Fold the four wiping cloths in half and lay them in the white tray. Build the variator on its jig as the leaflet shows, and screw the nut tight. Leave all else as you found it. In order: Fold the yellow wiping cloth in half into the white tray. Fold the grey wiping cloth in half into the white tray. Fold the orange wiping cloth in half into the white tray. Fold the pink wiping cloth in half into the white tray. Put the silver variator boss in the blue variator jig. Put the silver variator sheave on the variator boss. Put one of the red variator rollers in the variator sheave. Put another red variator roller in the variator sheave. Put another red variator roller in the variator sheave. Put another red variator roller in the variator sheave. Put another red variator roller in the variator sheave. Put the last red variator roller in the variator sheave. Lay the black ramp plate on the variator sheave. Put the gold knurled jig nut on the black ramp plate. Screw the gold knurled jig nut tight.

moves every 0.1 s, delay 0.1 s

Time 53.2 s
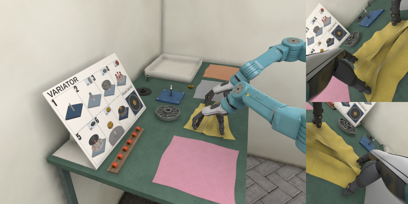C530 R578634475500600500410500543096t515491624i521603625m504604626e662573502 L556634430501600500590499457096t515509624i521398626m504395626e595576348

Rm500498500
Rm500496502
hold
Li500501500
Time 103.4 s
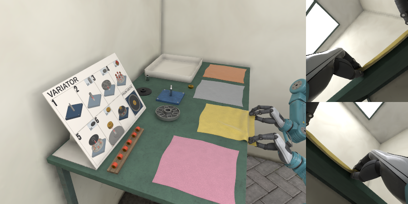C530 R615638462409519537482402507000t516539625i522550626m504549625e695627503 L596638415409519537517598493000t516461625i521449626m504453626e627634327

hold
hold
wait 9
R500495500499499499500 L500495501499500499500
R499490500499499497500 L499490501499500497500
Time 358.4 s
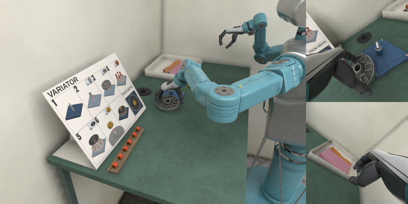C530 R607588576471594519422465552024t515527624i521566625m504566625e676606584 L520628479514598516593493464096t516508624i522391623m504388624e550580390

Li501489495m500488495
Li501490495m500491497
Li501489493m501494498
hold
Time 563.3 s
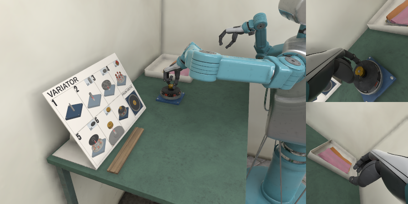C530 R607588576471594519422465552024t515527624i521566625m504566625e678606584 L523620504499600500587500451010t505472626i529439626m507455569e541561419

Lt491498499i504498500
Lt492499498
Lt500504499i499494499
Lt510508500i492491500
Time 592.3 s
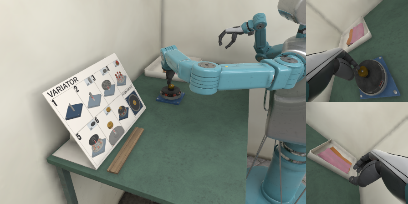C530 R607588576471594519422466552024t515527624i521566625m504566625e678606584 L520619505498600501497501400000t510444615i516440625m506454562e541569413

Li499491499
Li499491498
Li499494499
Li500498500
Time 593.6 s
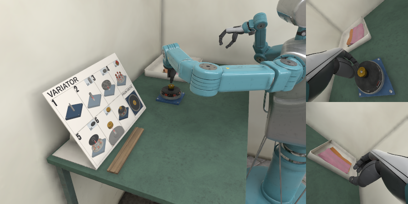C530 R607587576471594519422465552024t515527624i521566625m504566625e675606584 L522616504500600500500500400000t518436611i518426626m506454562e541570412

L500497501500484500500
L501497501500481500500
L501497501501481500500
L500498500501482500500
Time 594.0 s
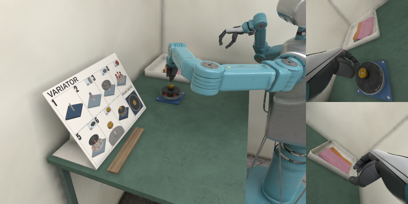C530 R607588576471594519422465552024t515527624i521566625m504566625e676606584 L523615504500600500524500403000t519436611i520426625m506454562e542568410

L500499500500483500500
L500500500500484500500
L500500501500485500500i501500500
L500500500500485500500
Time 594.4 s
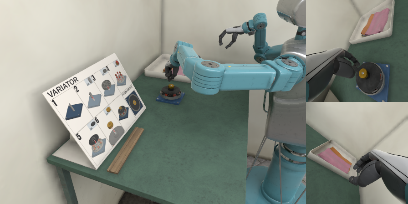C530 R607588576471594519422465552024t515527624i521566625m504566625e676606584 L522615504500600500547500412000t519436611i521426625m506454562e542568410

L501500500500485500500e499495506
L501500500500485500500
L500500501500485500500
L500500500500485500500
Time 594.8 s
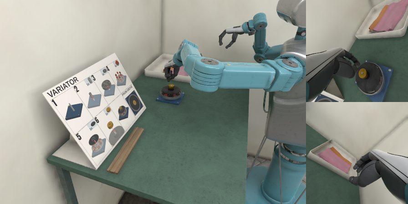C530 R607588576471594519422465552024t515527624i521566625m504566625e675606584 L523615504500600500566500425000t519436611i521426625m506454562e541566412

L500500500500485500500
L500500500500486500500
L500500500500491500500
L500500500
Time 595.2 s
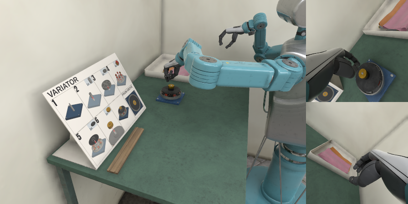C530 R607588576471594519422465552024t515527624i521566625m504566625e675606584 L523615504500600500580500440000t519436611i521426625m506454562e541566415

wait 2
Lt499499500i500498500m500501501
Lt498511507i500491501m500505509
Lt495540516i500479501m499496539
Lt495556514i500476500m498461560
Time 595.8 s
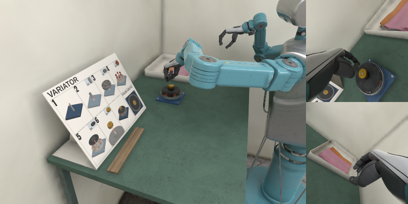C530 R607588576471594519422465552024t515527624i521566625m504566625e675606584 L523615504500600500581500441000t518438613i521424626m506455564e541565416

Lt497562506i500478498m499444553
Lt501540499m501448527
Lt502524496i500494498m498473504
Lt501511497m499484499
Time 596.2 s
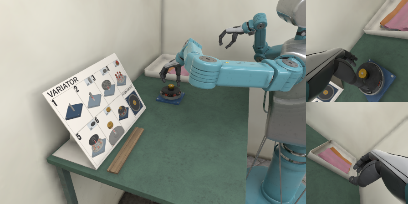C530 R607588576471594519422465552024t515527624i521566625m504566625e675606584 L523615504500600500581500441083t514502626i522396625m505409627e541565416

hold
hold
hold
hold
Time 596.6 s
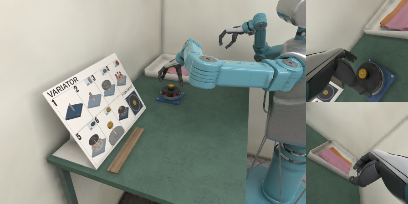C530 R607588576471594519422465552024t515527624i521566625m504566625e675606584 L523615504500600500581500441096t515512623i522395624m504394626e541565416

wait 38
Lt500490502i499510502m500506500
L500501500500498500500t500484502i499516502m500511500
L500503500500496499500t500485501i500515501m500511500
L500503501499496499500t500489500i500511500m500511500
L500502501499497500500t500491500i500509500m500511500
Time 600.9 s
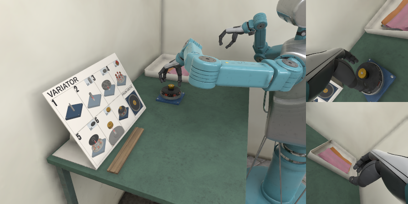C530 R607588576471594519422465552024t515527624i521566625m504566625e675606584 L523616504501600500583500444075t515497625i521410626m504404626e541566416

L500502500500497500500t500489500i500511500m500512500
L500503500500497500500t500488500i500511500m500512500
L499502500500497500500t500490500i500505500m500512500
L499502500500497500500t500498500i500505500m500505500
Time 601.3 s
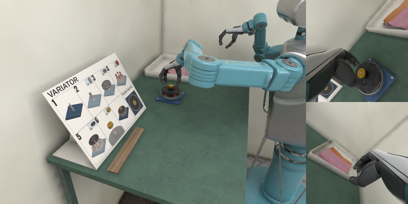C530 R607588576471594519422465552024t515527624i521566625m504566625e675606584 L523617505501600500585499448049t515485625i521423626m504418626e540566418

L500502500500497500500t500498500m500506500
L501503500t500499499i500504499m500502499
L501503500500499500500t501487498i500509498m500506499
L500502500500499500500t500499500i500501500m500501500
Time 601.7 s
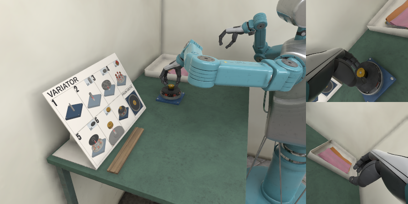C530 R607588576471594519422465552024t515527624i521566625m504566625e675606584 L523617505501600500587499451040t515482624i521427625m504425625e540566419

L500502500t501492499i500504500m500503500
L500502500500499500500t500504501i500496501m500499501
L500503500i500497500m500499500
Le500498501
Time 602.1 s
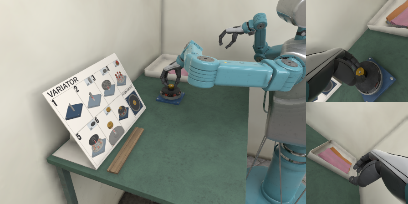C530 R607588576471594519422465552024t515527624i521566625m504566625e675606584 L523618505501600500588499452033t516477624i521429625m504427625e540566419

L500502500500499500500
L500502500
L500502500
L500502500
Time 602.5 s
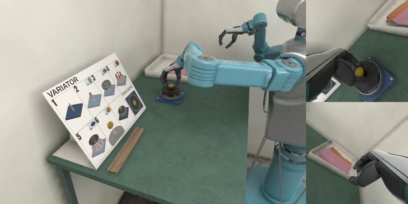C530 R607588576471594519422465552024t515527624i521566625m504566625e675607585 L523619505501600500588499453038t515480625i521426625m504426625e540566419

L500502500
L500502500
L500502500
L500502500
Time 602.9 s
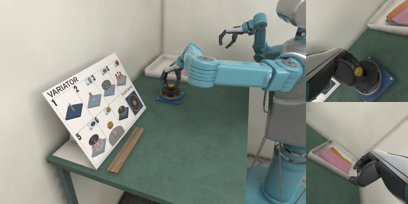C530 R607588576471594519422465552024t515527624i521566625m504566625e675607585 L523620505501600500588499453038t515480625i521426625m504426625e540566419

hold
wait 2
Lt500494500i500504500m500505500
hold
Lt500494500i500504500m500505500
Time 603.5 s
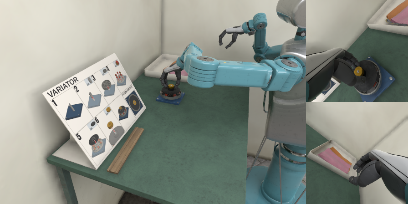C530 R607588576471594519422465552024t515527624i521566625m504566625e675607585 L523621505501600500588499453037t515479625i521427625m504427625e540567419

Lt500499500i500504500m500505500
L499500500i500504500m500505500
Li500504500m500505500
Li500504500m500505500
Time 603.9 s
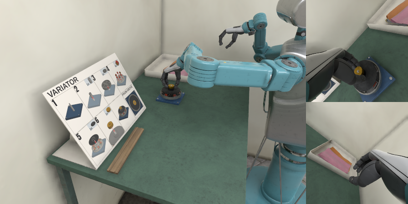C530 R607588576471594519422465552024t515527624i521566625m504566625e675607585 L523621505501600500588499453028t515476625i521432625m504433625e540567419

Li500505500m500500499
Lt500492498i500503499m500502499
Lt501479495i500510497m500506498
Lt502474492i499513495m500509497
hold
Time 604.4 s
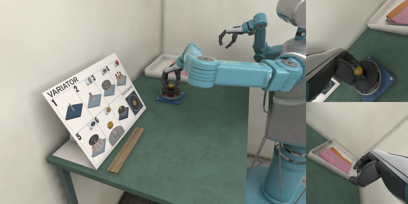C530 R607588576471594519422465552024t515527624i521566625m504566625e675607585 L523621505501600500588499453024t515475625i522436625m504435625e540567419

Lt502476492i499514495m500509496
Lm501509497
Lt502473491i499516495m501510497
Lt503470489i499517494m501511496
Lt502476493i499513496m500509497
hold
Lt502473491i499515495m501510496
Lt502475492i499513495m501509496
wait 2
L500500500500503500500i499513496m500508497
L500500500500505500500
L500500500500505500500
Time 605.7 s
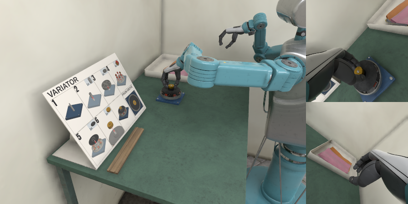C530 R607588576471594519422465552024t515527624i521566625m504566625e675607585 L522621505501600500587499451023t516474625i522436625m504436625e540567419

L500500500500505500500
L500500500500506500500
L500500500500506500500t501473491i499516495m501509497
L500500500500506500500t501470489i499518494m501511496
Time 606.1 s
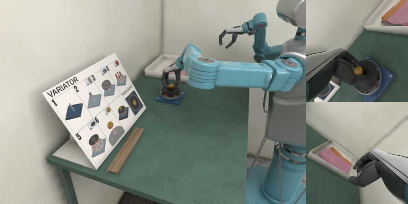C530 R607588576471594519422465552024t515527624i521566625m504566625e675607585 L523621504501600499583499444023t517474625i521436625m503436625e540567417

L500500500500505500500t500467487i499520492m501512495
L500500501500505500500m501511495
L500500501500505500500i498520492
hold
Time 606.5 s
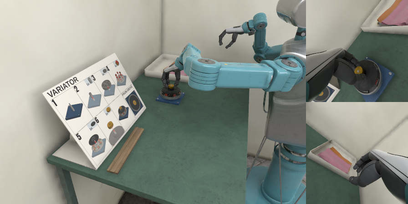C530 R607588576471594519422465552024t515527624i521566625m504566625e675607585 L523621504500600499579499438022t518473624i522436625m503437625e540568416

hold
L500500500500503500500
L500500500500505500500
L500500500500505500500t497468487
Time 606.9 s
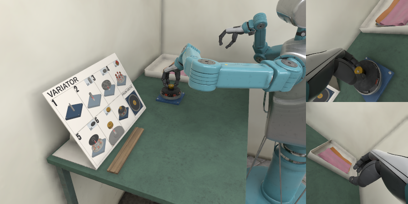C530 R607588576471594519422465552024t515527624i521566625m504566625e675607585 L523621504500600499577499436022t519473624i521436625m503437625e540568415

L500500500500506500500
L500500500500506500500
L500500500500506500500
L500500500500506500500t494468487e501498498
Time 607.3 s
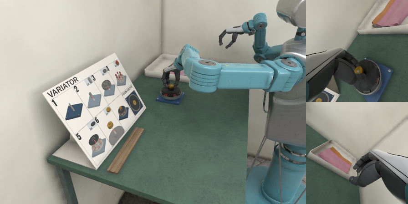C530 R607588576471594519422465552024t515527624i521566625m504566625e675607585 L522621504500600499572499430022t520473624i521436625m503437625e541568414

L500500500500506500500
L500500500500506500500
L500500500500506500500
Lt492468487
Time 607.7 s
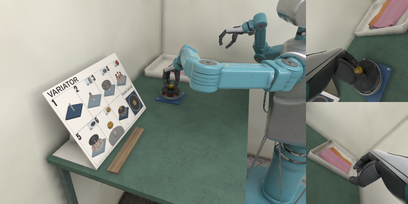C530 R607588576471594519422465552024t515527624i521566625m504566625e676606584 L523621505500600499566499425022t520473624i520436625m503437625e541568413

hold
hold
L499500499500502500500t493463483i500524490m501514494
L498500499500504500500t495462482m502516493
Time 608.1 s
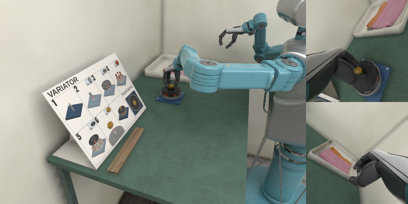C530 R607588576471594519422465552024t515527624i521566625m504566625e676606584 L523621505500600499563499423021t518473624i521437625m503436625e541568413

L498500499500505500500
L498500499500504500500i496518492
L498499499500504500500
L497499499500504500500
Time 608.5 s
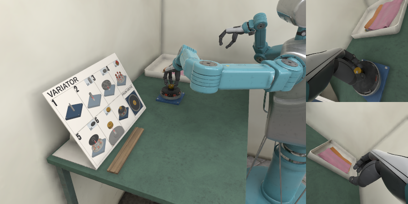C530 R607588576471594519422465552024t515527624i521566625m504566625e675606584 L524621505500600500559499419018t518471624i525443623m505434626e541568412

L495499498500504501500t497464483i496512494m500520491
L495499498500504501500
L495499498500504500500
L494499497500503500500
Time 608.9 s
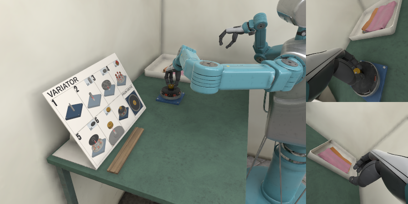C530 R607588576471594519422465552024t515527624i521566625m504566625e676606584 L525621506500600500553500415016t515470624i521444623m506434626e541568412

L494499497500502501500
hold
hold
hold
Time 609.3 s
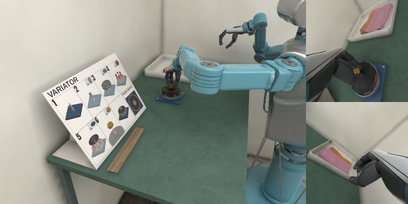C530 R607588576471594519422465552024t515527624i521566625m504566625e675606584 L525621506500600500550500414016t515470623i520444623m506434626e541569411

hold
L499501500500500500500
hold
L498500499
Lt500465484i500511496
L500500500
hold
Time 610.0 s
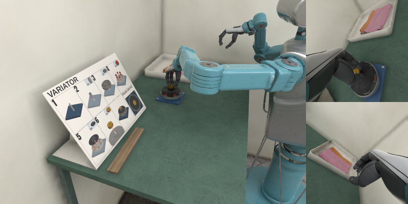C530 R607588576471594519422465552024t515527624i521566625m504566625e675606584 L525621506501600500550500414015t514470623i520445622m506434626e541569411

Li499508497m499521490
Lt504472485i499512494m498517493
Lt504473486i499512494m498516494
L495500496m499516494
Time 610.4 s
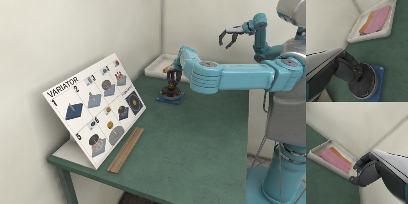C530 R607588576471594519422465552024t515527624i521566625m504566625e676606584 L526621507501600501549500413000t516457620i521449622m506439624e541569412

Lt502478487m500516494
Lt502478486i497515493m500516493
Li497515493m500516493
Lt501488492i500507497m500510495
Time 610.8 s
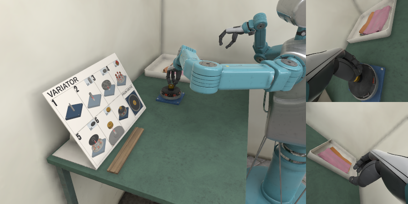C530 R607588576471594519422465552024t515527624i521566625m504566625e675606584 L526621507501600501549500413000t517454620i521447622m504440626e541569412

Lt499510501i504493502m501496499
Lt498529504i504478504m500489500
Lt497531504i502475504m500487500
Lt494533505i501482502m500486500
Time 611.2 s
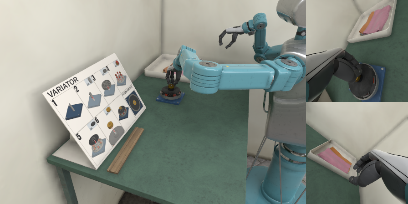C530 R607588576471594519422465552024t515527624i521566625m504566625e675606584 L526621507500600501549501413003t520455618i521439625m504436625e541569412

Lt494526502i501493500m500492500
Lt499507501i500500499m500497500
Lt500498501
Lt501493500
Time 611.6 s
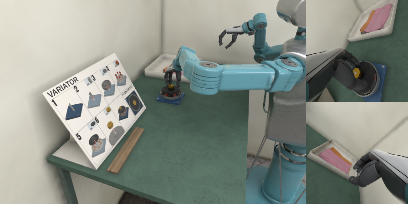C530 R607588576471594519422465552024t515527624i521566625m504566625e675606584 L525621506500600500550500414053t514491623i522422627m504424625e541569411

Lt501494500i499501499
hold
hold
hold
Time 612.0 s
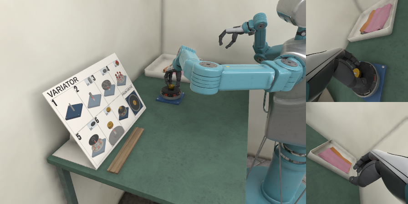C530 R607588576471594519422465552024t515527624i521566625m504566625e675606584 L525621506500600500550500414044t515483624i521424625m504424625e541569412

L494499497500497500500t500498501i500501500
L489498494500493500500
L489498494499492501500
L492499496499493501500
L494500497500493500500
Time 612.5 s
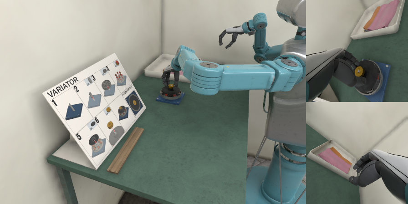C530 R607588576471594519422465552024t515527624i521566625m504566625e675606584 L522620504500600500557500418042t515482625i521425625m504424625e541569411

L495500497500493500500
L497500498500495500500
hold
hold
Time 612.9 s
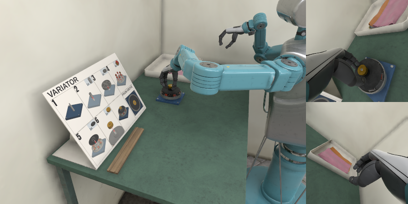C530 R607588576471594519422465552024t515527624i521566625m504566625e675606584 L520620503500600500564500423042t515481625i521425625m504424625e541569411

Lt501491500i500507500
Lt503478499i501509501
Lt504471495i501520495
Lt505467490i500520494
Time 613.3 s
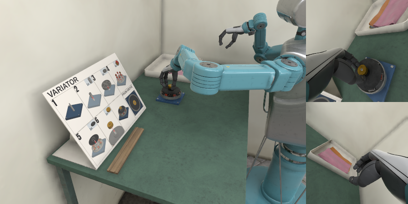C530 R607588576471594519422465552024t515527624i521566625m504566625e675606584 L520620503500600499564499423031t515474626i522431626m504424625e541569411

Lt505465487i499519493
Lt507465486i498519492
Lt508466485
Lt513469482
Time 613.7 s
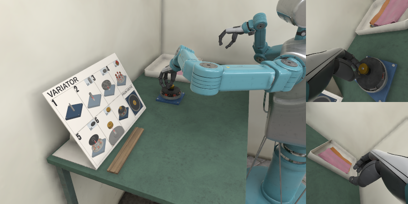C530 R607588576471594519422465552024t515527624i521566625m504566625e675606584 L519621502500600499564500424001t513448618i522440623m504424625e541569411

Lt510477483
L504498500t507492496
Lt506502501
Lt505505503
Lt506505502i498512495
